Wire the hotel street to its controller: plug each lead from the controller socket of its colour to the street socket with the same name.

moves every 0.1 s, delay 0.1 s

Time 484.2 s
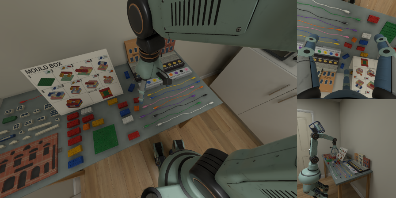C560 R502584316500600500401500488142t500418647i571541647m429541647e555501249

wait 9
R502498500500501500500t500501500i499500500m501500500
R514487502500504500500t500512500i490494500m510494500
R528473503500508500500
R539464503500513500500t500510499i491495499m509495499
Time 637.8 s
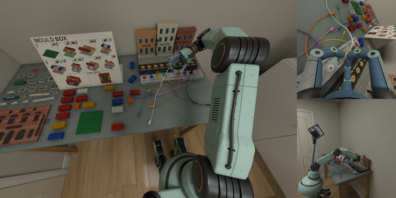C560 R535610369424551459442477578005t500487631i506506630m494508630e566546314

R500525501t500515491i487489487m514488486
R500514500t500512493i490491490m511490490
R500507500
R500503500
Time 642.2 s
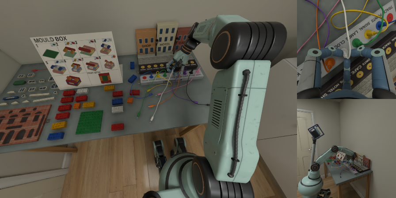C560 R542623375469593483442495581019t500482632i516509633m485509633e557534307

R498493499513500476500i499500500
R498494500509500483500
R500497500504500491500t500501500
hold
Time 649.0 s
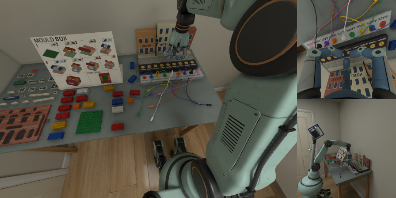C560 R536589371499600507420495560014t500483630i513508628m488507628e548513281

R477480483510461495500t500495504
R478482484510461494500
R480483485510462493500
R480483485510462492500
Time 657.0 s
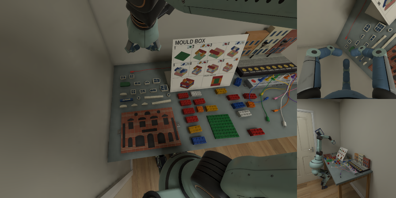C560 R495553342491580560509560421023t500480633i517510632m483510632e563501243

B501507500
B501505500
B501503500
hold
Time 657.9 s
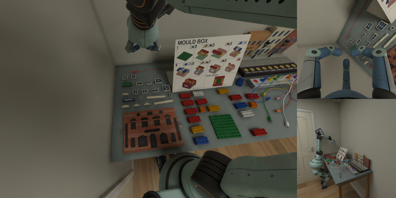C560 R495553342491580560509560421023t500480633i517510632m483510632e562501243

R490533524493500499500
R486544532489500498500
R485547534487500498500
R485549534485500498500
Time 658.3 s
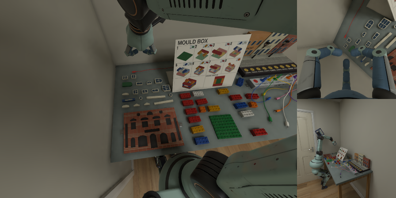C560 R492565350492585552510552415023t500480633i517510632m483510632e553502252

R485549535484500498500
R485548535484500498500
R485548535484500497500
R485547534484500498500
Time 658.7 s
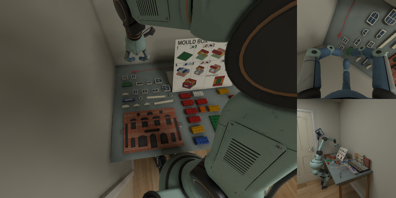C560 R485587365496595530511530405023t500480633i517510632m483510632e536512275

R485549535484500498500
R485549534487499498500
R486546532490500499500
R488538526493500499500
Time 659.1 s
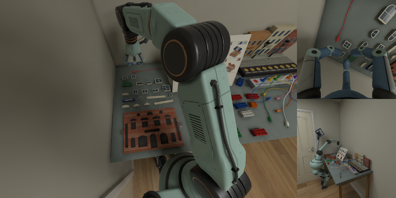C560 R479607379499600507512507401023t500480633i517510632m483510632e523534299

R492529519496500500500
R496518510
R499512504
R499507501
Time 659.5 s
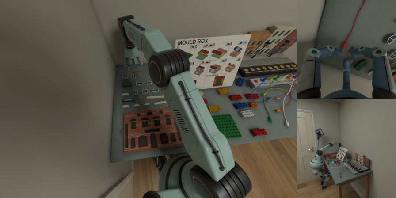C560 R476621387500600499512499401023t500480633i517510632m483510632e517555311

R499504500
hold
R500500500
hold
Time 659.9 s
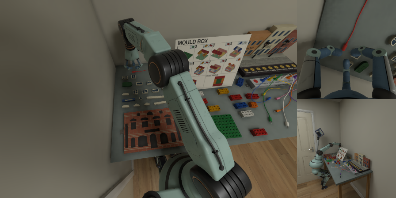C560 R475623387500600500512500401023t500480633i517510632m483510632e516555311

hold
R500507501500498500500
R501515501500497500500
R501519501500496500500
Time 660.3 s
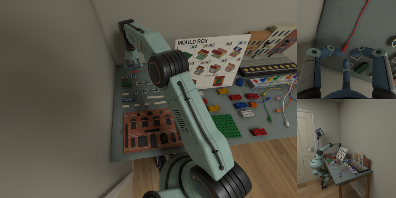C560 R475625388500600500514500401023t500480633i517510632m483510632e516555311

R500519501500496500500
R500518501
R500517500
R500513500
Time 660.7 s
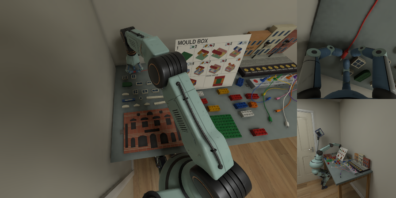C560 R476633388500600500518500402023t500480633i517510632m483510632e516558312

R500510500
hold
hold
Rt500505501i496498501m504498501
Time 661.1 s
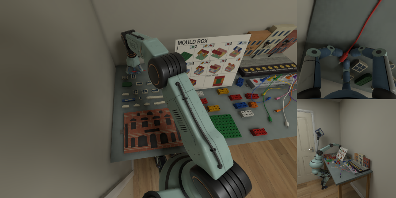C560 R475636388500600500518500402023t500480632i517510632m483510632e516559313

R500501500
R500498500i496498500m504498500
R500495500t500500499i499499499m501500499
R500490500t500503498i496497497m504498497
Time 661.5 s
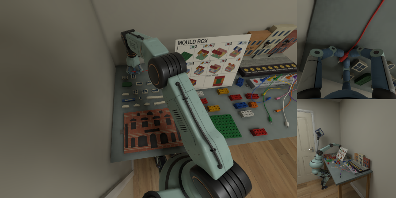C560 R476635388500600500518500402016t500484633i513508633m486508633e516558313

R500486500t500505497i493496496m507496496
R500483500t500506497i493496496m507495496
R500484500
R500490500i496496497m504496497
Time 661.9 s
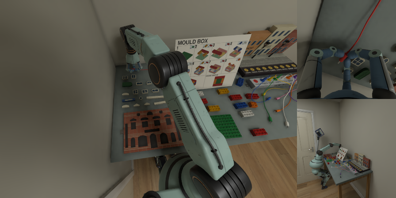C560 R476629388500600500518500402009t500485632i508507630m490507631e516557312

Rm504496497
hold
hold
R503484501501500500500
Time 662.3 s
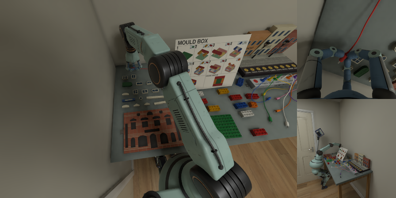C560 R476627388500600500518500402008t500486632i508507630m492508630e516557312

R506468502502500500500
R508458502505500502500
R509457503508500503500
R510455503511500504500
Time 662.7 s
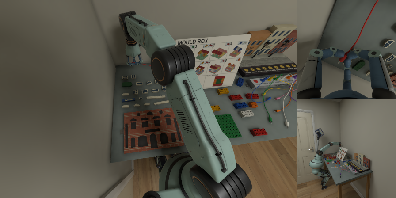C560 R478614389498600505518506402008t500486632i508507630m492508630e519550309

R510455503513500505500
R511454502514502506500t500505497m502495498
R512455502514506507500
R512455502514512509500
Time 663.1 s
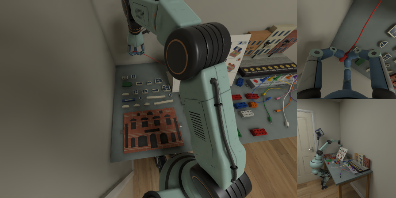C560 R482594391491597524515526404008t500486632i508507630m492508631e526533299

R511455502514516511500
R510457502512519514500
R510458502511521516500
R510458502510521517500i498496498m501495498
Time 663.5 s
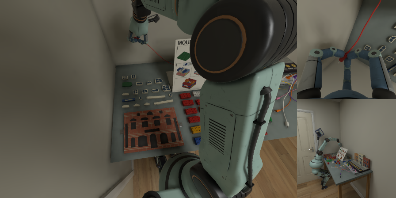C560 R487575392483587546485543411008t500486632i507507630m492508631e534519287

R509458501509521519500
R509460501508521520500
R509459502506521521500t500504498i499497498
R508458501504519521500
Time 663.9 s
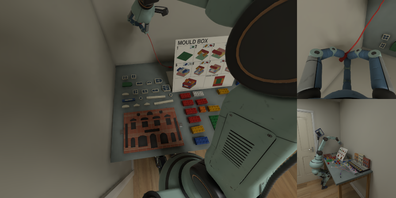C560 R491557393477574563446544428008t500486632i507507630m492508631e541511276

R507455501503519522500
R507455500501518520500m501495498
R506454499498516518500
R505455498496513515500
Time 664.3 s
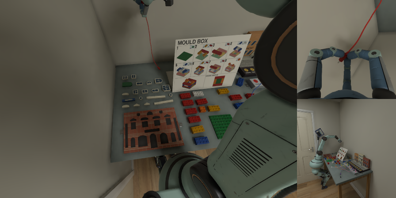C560 R494537394474565572418524448008t500486632i507507630m491507631e544508270

R504457498496510511500
R503463499498506506500
R502471499
R501485499
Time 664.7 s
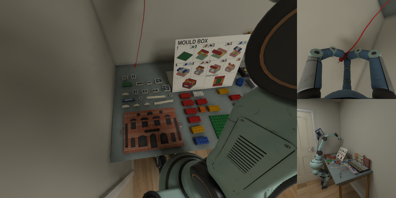C560 R496520393474564572410510458008t500485632i507507630m491507631e543509272

R500494500500500500500
hold
hold
hold
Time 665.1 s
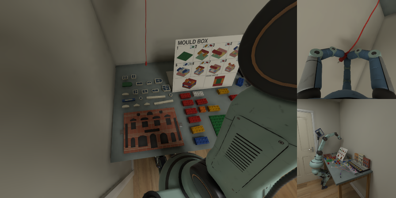C560 R496517393474564572410510458008t500485632i507507630m491507631e543509273

hold
hold
hold
Ri500496499
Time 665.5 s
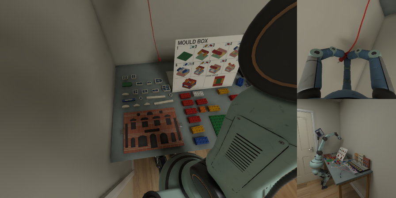C560 R496517393474564572410510458008t500485632i507507630m491507631e543509273

hold
hold
hold
hold
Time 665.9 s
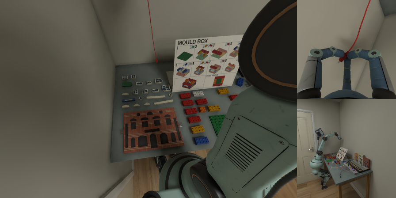C560 R496517393474564572410510458008t500485632i508507631m491507631e543509273

hold
hold
hold
Rt500504498m500495498
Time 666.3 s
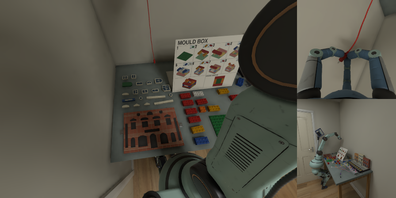C560 R496517393474564572410510458008t500485632i508506631m491507631e543509273

hold
hold
hold
hold
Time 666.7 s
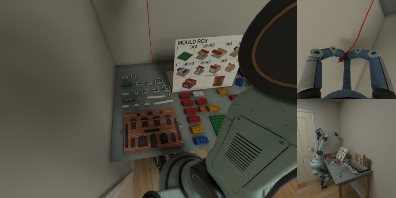C560 R496517393474564572410510458008t500485632i508506631m491507631e543509273

hold
hold
hold
hold
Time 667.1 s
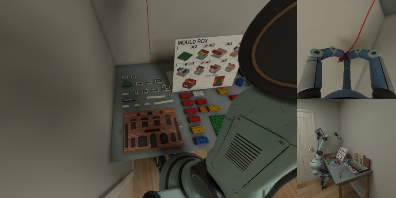C560 R496517393474564572410510458008t500485632i508506631m491507631e543509273

hold
hold
hold
hold
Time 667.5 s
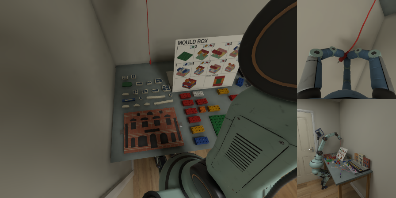C560 R496517393474564572410510458008t500485632i508506631m491507631e543509273

hold
R503500485499499499500
R506500469497497498500
R509498458496496496500
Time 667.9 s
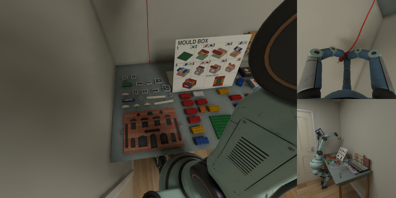C560 R496517388473565571410510457008t500485632i508506631m491507631e544508270

R509499456495495495500
R509500455494494494500
R510500454494493494500
R510499454493492494500
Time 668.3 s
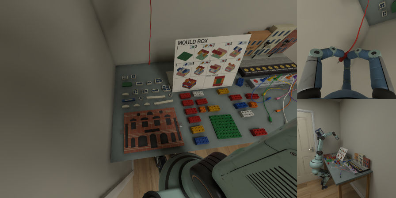C560 R500517369473572564415514449008t500485632i508506631m491507631e550503257

R510499455492492493500
R510499456492492493500
R512499456492491493500
R516500456492490494500
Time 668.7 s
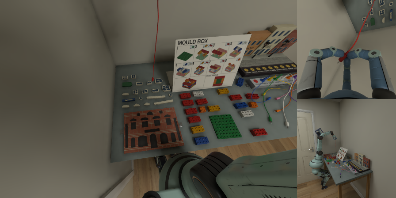C560 R505517349474580553423516438008t500485632i508506631m491507631e556501245

R520500459492490494500
R524500461492489494500
R528500464492490495500
R531500465492490495500
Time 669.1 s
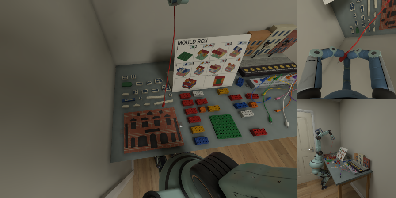C560 R514517331473588540435515425008t500485632i508507631m491507631e561501235

R531500466492490495500
R532501467492490496500
R533501466492491497500
R532500466494492497500
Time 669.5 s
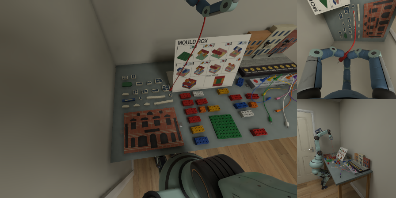C560 R528518316474593527447510416008t500485632i508506631m491507631e558501225

R532500467494493497500
R528500471495494498500
R523500477496495498500
R517501484
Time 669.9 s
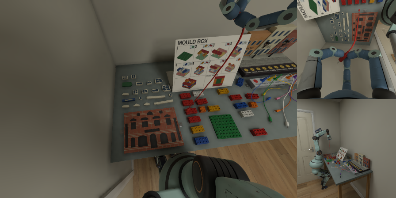C560 R540518302474595518456505410008t500485632i508507631m491507631e546502217

R512500489498498499500
R507500494
hold
hold
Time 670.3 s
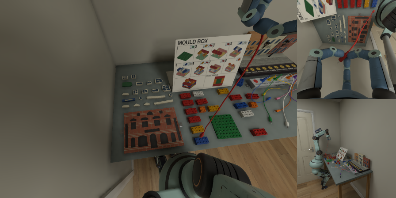C560 R544518298475596515459504409008t500485632i508507631m491507631e539503217

R500500500
hold
hold
hold
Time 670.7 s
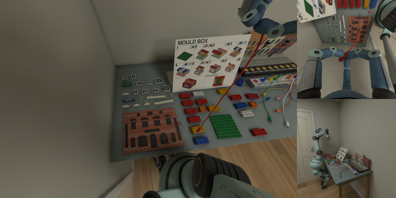C560 R544518298475596515459503409008t500485632i508507631m491507631e539503217

hold
Ri500495498m501496498 B500499500
B500497500
B499495500
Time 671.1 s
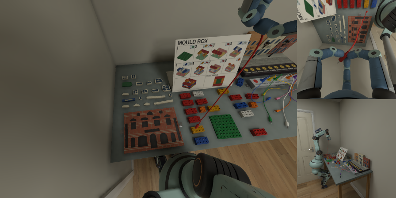C560 R544518298475596515459504409008t500485632i508506631m491507631e539503217

B499493500
Rt500504498 B498492500
B498490500
B498487500
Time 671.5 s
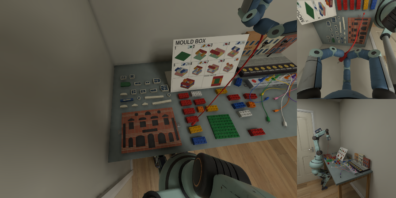C560 R544518298475596515459503409008t500485632i508506631m491507631e538503217

Ri499495497m501496497 B498485500
B497484500
B497482500
Rt500505498i498495497m502495497 B497480500
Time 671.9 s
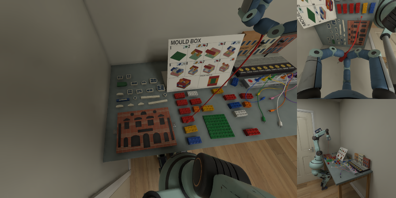C560 R544518298475596515459503409008t500485632i508506630m491507631e538503217

B497478500
B496477500
Rt500506497 B496475500
B495474500
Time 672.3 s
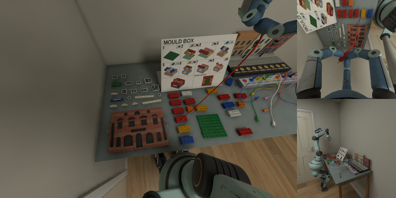C560 R544518298475596515459503409008t500485633i508506630m491507631e538503217

B495472500
B495470500
B495469500
B495468500
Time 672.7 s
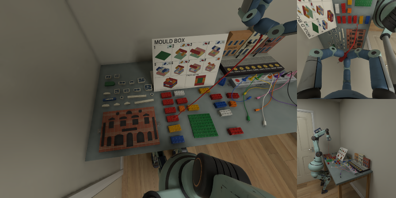C560 R544518298475596515459504409008t500485633i508506630m491507631e537503217

B495466501
B494465501
B494465500
B494464500
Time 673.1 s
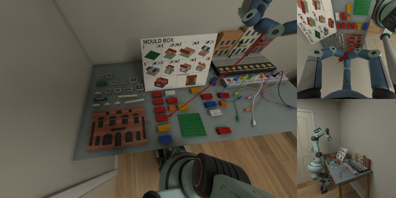C560 R544518298475596515459503409008t500485633i508506630m491507631e537503217

B494463500
B494462500
B493461500
B493461500
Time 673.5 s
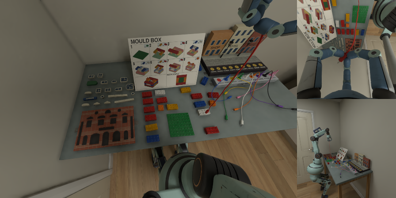C560 R544518298475596515459504409008t500485633i508506630m491507631e537503217

B493460500
B494460500
B494459500
B493459500
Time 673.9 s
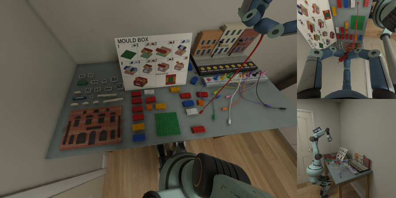C560 R544518298475596515459504409008t500485633i508506630m491507631e537503217

B493459500
B493459500
B493459500
B493460500
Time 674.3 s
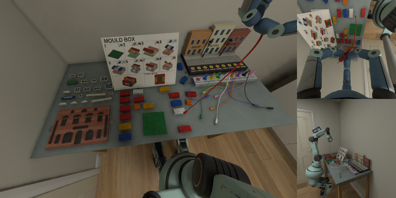C560 R544518298475596515459504409008t500485633i508506630m491507631e537503217

B494460501
B494461501
B493460500
B493461500
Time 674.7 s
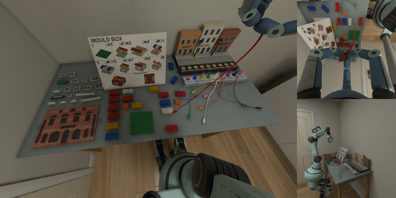C560 R544518298475596515459503409008t500485633i508506630m491507631e537503217

Rm501495498 B494462500
B494463500
B494463500
B494464500
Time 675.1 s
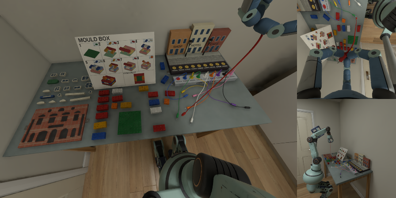C560 R544518298475596515459503409008t500485633i508506630m491507631e537503217

B494464500
B494465500
B495468500
B495470500
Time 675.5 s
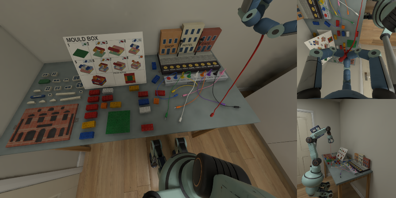C560 R544518298475596515459503409008t500485633i508506630m491507631e537503217

B495471500
B495472500
B496473500
B496474500
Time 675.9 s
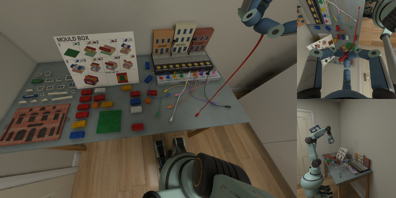C560 R544518298475596515459503409008t500485633i508506630m491507631e537503217

B496476500
B496478500
B496479500
B497481500
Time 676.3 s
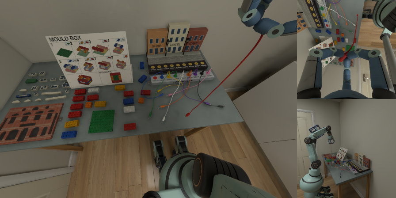C560 R544518298475596515459504409008t500485633i508506630m491507631e538503217

B498484500
B498485500
B498487500
B498489501
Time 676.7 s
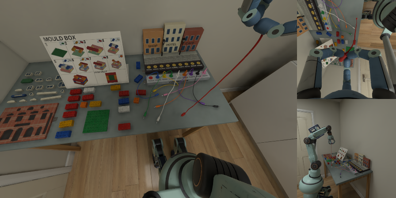C560 R544518298475596515459503409008t500485633i508506630m491507631e538503217

B498491501
B499493500
B499495499
B499496500
